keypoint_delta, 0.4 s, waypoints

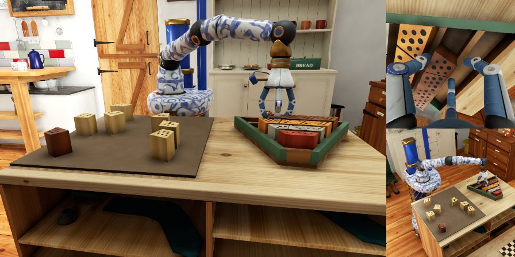R 265 207 770, -2 100 -8, 26 9 96, 66, tips 0 -51 147, 30 20 148, -30 20 148. Base. Camera 285, -1 30 95, 100 2 0

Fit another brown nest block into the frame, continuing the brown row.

R487472499500500504498499495t500503498i500500500m500500500 B500500500
